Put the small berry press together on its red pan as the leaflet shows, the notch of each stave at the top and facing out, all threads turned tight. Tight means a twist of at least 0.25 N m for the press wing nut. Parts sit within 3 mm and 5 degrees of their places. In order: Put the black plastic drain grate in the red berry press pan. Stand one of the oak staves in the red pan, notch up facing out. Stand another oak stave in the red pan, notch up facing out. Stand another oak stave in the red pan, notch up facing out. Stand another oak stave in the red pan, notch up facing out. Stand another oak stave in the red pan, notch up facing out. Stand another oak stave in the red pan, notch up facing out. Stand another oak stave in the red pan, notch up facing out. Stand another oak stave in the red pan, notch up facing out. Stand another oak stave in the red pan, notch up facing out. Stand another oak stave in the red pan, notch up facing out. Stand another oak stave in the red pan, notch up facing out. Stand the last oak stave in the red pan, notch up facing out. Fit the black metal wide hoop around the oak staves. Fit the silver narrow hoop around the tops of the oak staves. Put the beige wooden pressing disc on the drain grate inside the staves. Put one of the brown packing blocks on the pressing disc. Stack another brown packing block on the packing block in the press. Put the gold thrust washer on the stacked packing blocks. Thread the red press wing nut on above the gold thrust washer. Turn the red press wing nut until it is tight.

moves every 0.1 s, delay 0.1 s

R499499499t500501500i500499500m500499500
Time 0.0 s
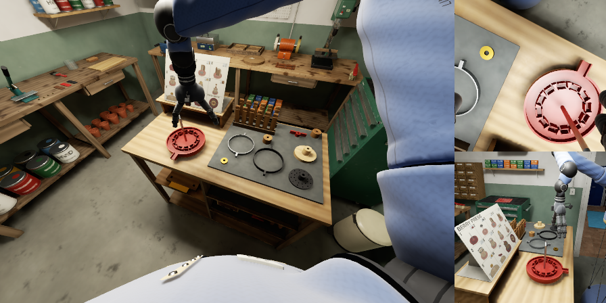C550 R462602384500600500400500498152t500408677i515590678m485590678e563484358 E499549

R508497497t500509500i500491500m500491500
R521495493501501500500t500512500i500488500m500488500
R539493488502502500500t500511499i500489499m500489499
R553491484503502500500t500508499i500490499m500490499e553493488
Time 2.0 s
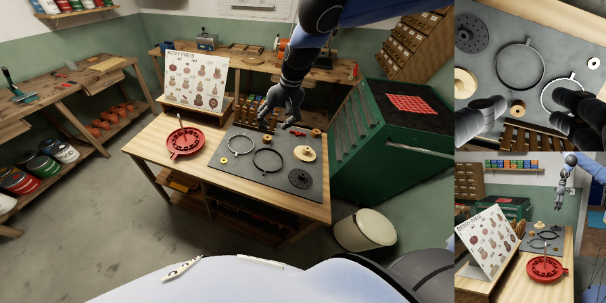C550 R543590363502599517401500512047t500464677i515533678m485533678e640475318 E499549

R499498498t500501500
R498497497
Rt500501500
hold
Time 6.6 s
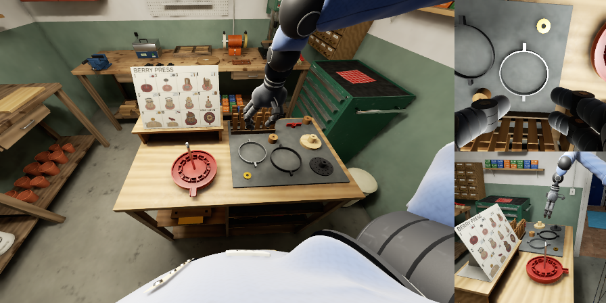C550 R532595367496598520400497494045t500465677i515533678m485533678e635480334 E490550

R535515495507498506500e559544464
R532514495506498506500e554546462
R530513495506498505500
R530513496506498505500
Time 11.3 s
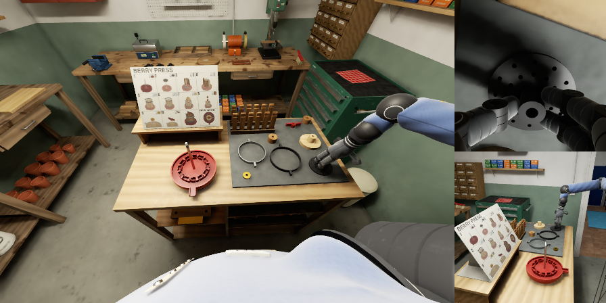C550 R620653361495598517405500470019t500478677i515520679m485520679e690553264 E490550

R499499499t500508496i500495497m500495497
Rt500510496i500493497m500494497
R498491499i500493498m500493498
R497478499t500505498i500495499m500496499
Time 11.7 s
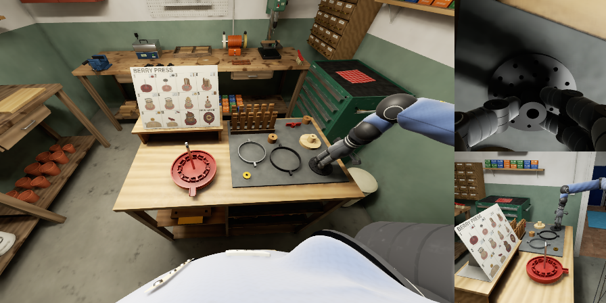C550 R620653361495599516405500470018t500479675i515520677m485520677e690552264 E490550

R485469500t500505499
R467465502500499500500t500506499m500495499
R451467504500497499500t500507498i500494498m500494498
R442472506499497499500t500509497i500493498m500493498
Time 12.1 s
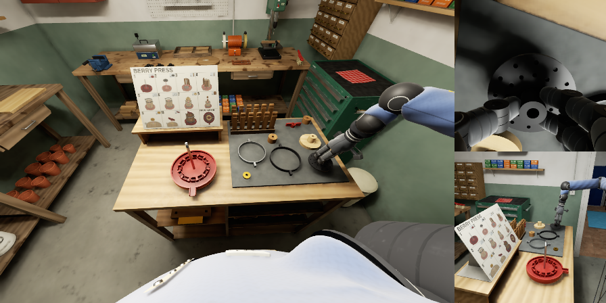C550 R613642362494598517405500469018t500479676i515520678m485520677e689550268 E490550

R438476506499497500500
R438477505500496501500t500510497i500492498m500492498e480475554
R439477504500496501500e478472553
R439476504500496501500i500491497
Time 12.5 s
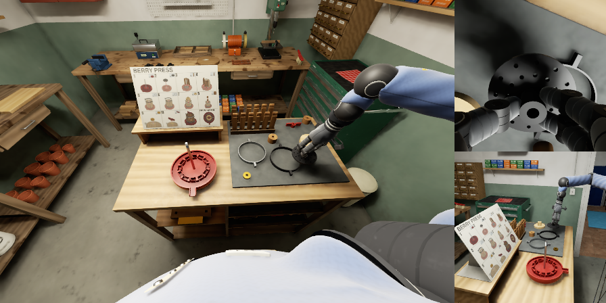C550 R589632364495598517406501465018t500480676i515520678m485520677e683540292 E490550

R439477505499496500500
R438477505499495500500
R438477505500495501500e462472550
R439477505500496501500e461472546
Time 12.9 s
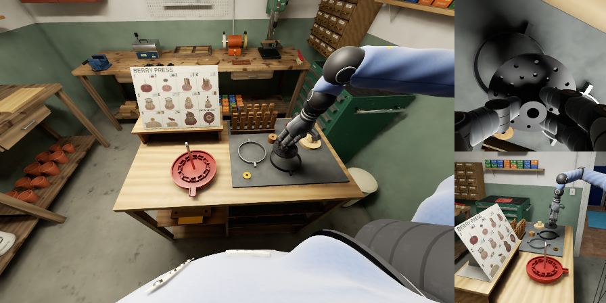C550 R563623367494599516409501459017t500480676i515520678m485519678e668527319 E490550

R440477504500496501500e457472543
R439477504500496501500
R439476505500496501500
R439477505500496500500
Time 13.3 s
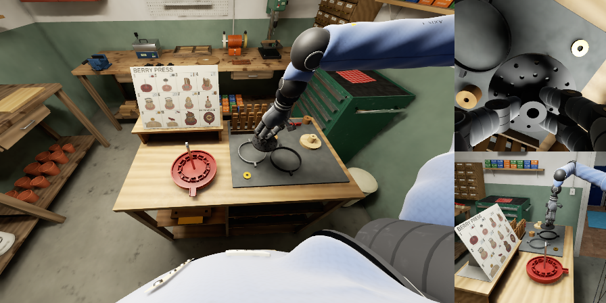C550 R538613369493598516411501454017t500480676i515520678m485519678e648514339 E490550

R440477505500496500500e450478532
R440477505500496501500e450478527
R441477505500497501500e452479523
R442478504500497501500e451483521
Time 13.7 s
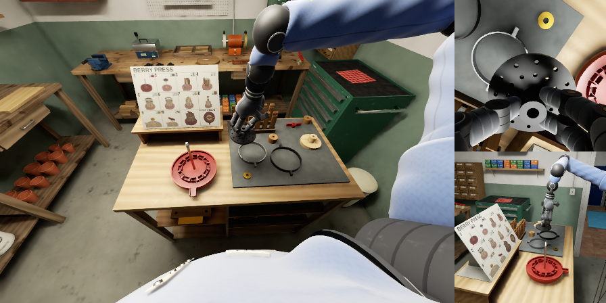C550 R512604372492599515414501449017t500480676i515520678m485519678e624503355 E490550

R449481503e457483515
R462485502500498501500e467477505
R477490501e482478498
hold
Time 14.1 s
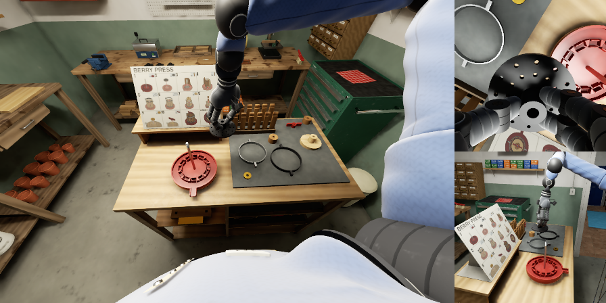C550 R491597374491599514416501446017t500480676i515520678m485519678e604493361 E490550

hold
hold
R499499499
hold
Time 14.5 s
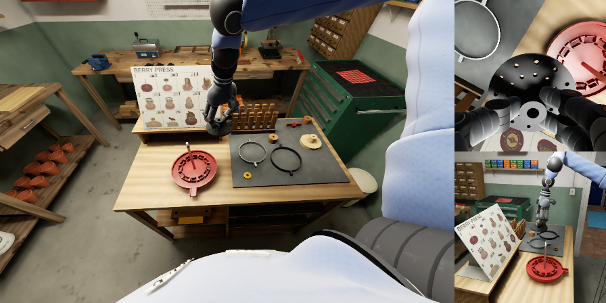C550 R489596374491598515416500446017t500480676i515520678m485519678e602490361 E490550

hold
R498499497
R498499498
hold
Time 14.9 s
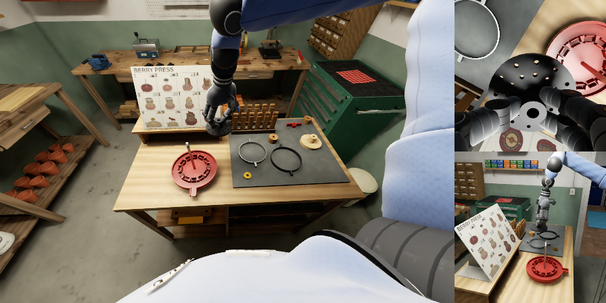C550 R489596374490598515416500446017t500480676i515520678m485519678e602490361 E490550

hold
hold
R487498491e487485498
R473498483e471478500
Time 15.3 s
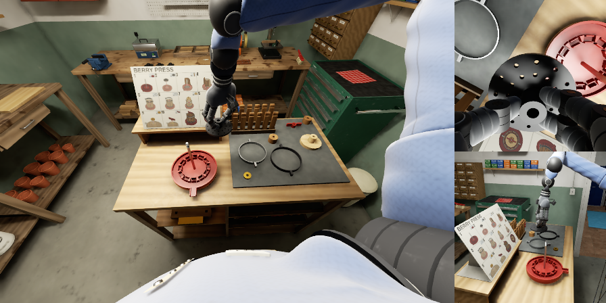C550 R487596373490598514416500446017t500480676i515520678m485519678e599487360 E490550

R458497475499500499500e456482506
R449498470e449491510
R446498468499500500500e446493510
R450499469e449496508
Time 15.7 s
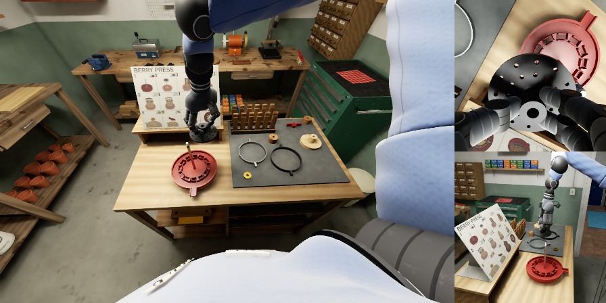C550 R470596364491599514416500446017t500480676i515520678m485519678e583481363 E490550

R464503477499500501500e463502507
R478508485e478507506
R491506493
hold
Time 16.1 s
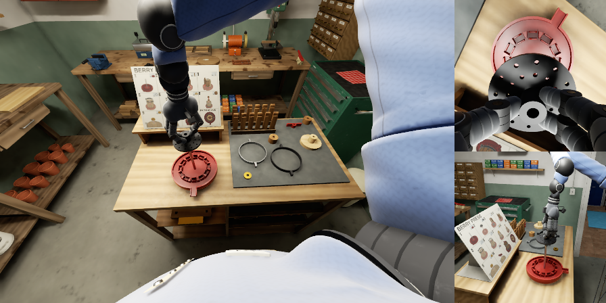C550 R457598355491599513416499446017t500480676i515520678m485519678e566480366 E490550

R499498499
hold
hold
R498500499
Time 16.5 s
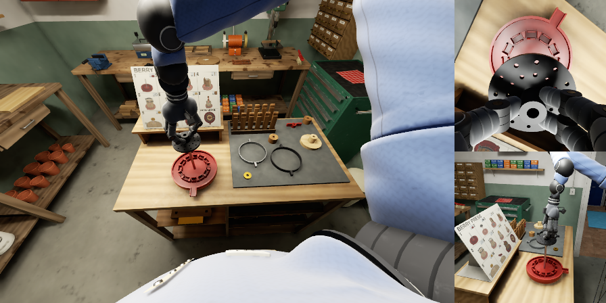C550 R457599355491599513416499446017t500480676i515520678m485519678e565481366 E490550

R498502499
R499503499
R499504498
R499504498
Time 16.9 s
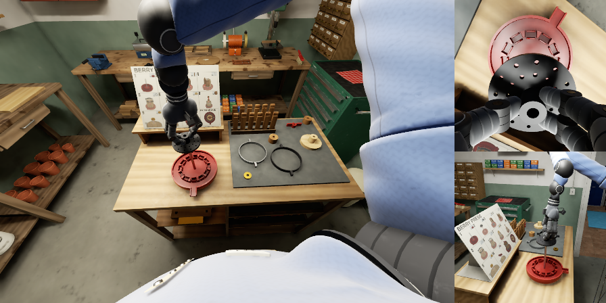C550 R456600355491599513416499446017t500480676i515520678m485519678e564482367 E490550

R499504498
R499503498
hold
R499499499
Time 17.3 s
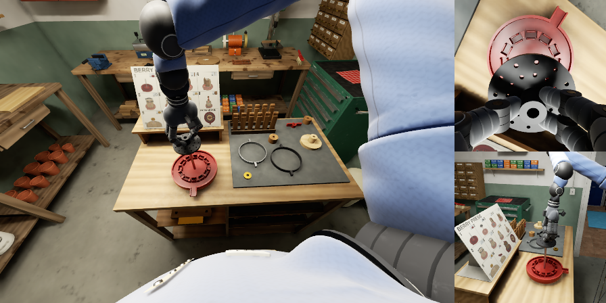C550 R456602355491599513416499446017t500480676i515519678m485519678e564483367 E490550

hold
hold
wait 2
R500499499499500499500
hold
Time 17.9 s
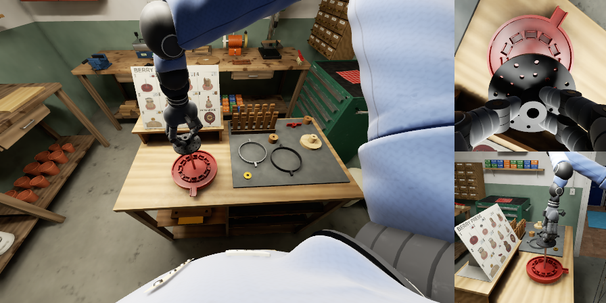C550 R456602355491599513416499446017t500480676i515519678m485519678e564483367 E490550

R500499498500500500500
hold
hold
R499499499
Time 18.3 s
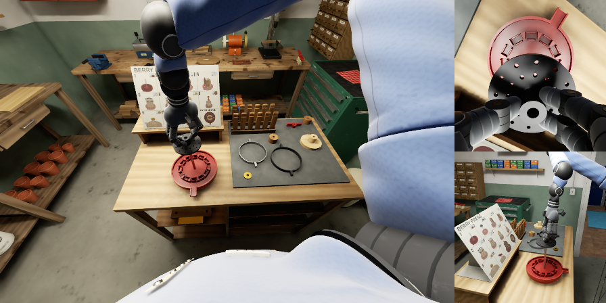C550 R457602355491599512416499446017t500480676i515519678m485519678e564483367 E490550

R499508499
R499518499
R499524498503500501500
R500526498506500503500
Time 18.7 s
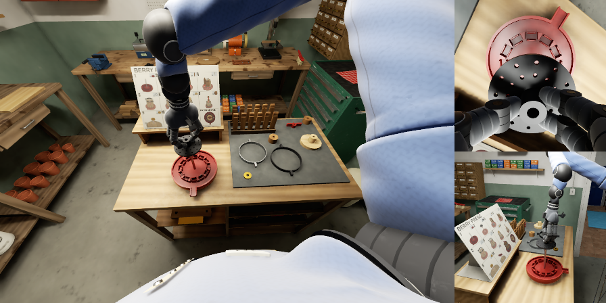C550 R457606356491599512416499446017t500480676i515519678m485519678e563486369 E490550

R501526497509500505500
R501526496510500506500
R501527496510500506500
R501528496510500506500
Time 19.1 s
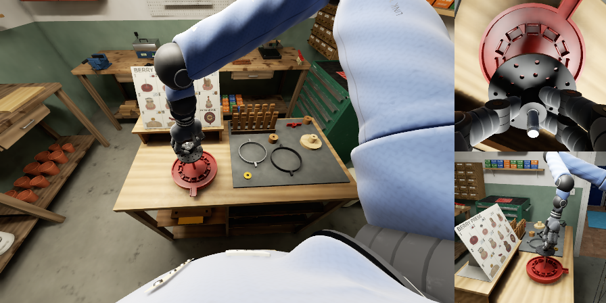C550 R457618355485596523416500446017t500480676i515519677m485520678e561494372 E490550

R500528497509500505500
R500527497507500504500
R499527499
R499527499502500501500
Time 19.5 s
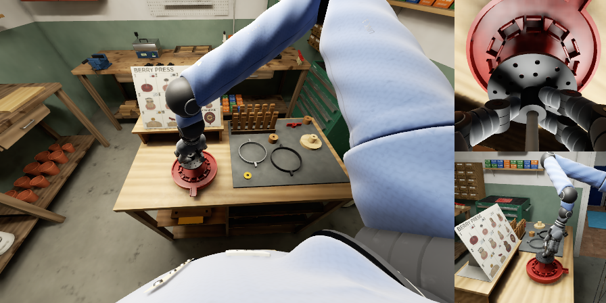C550 R457630355478592534416500446017t500479676i515519677m485520678e557503376 E490550

R499527500
R498527500
R498524500
R499520500500500500500
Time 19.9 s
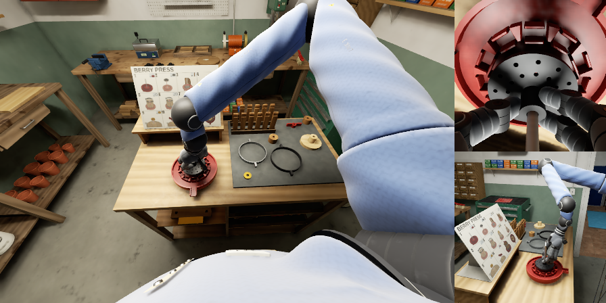C550 R457642355478591535416500446017t500479676i515519677m485520678e554514379 E490550

R499512499
hold
hold
Rt500509497i500494499m500493498
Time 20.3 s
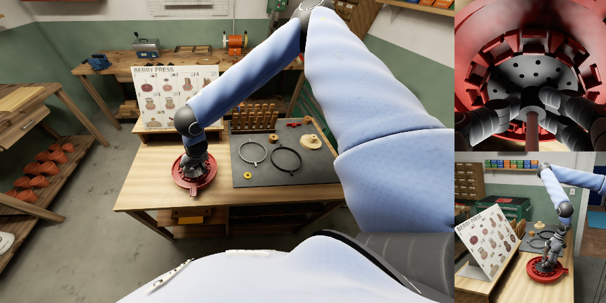C550 R457648355478591534416500446017t500479676i515519677m485520678e554520380 E490550

Rt500503499i500498500m500497499
Rt500499500i500501500m500501500
Rt500498500i500502500m500502500
Rt500497500i500503500m500503500
Rt500496500i500504500m500504500
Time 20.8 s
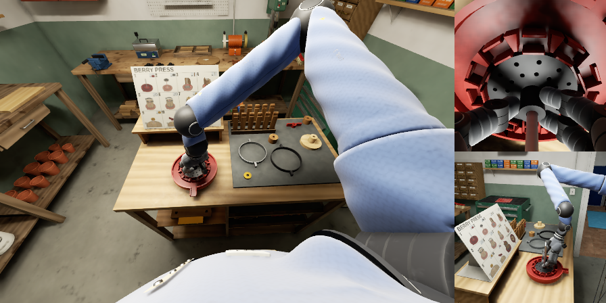C550 R457648355478591534416500446021t500477677i515520677m485521679e554520380 E490550

Rt500490499i500512500m500510499
Rt500492500i500512501
Ri500507501
hold
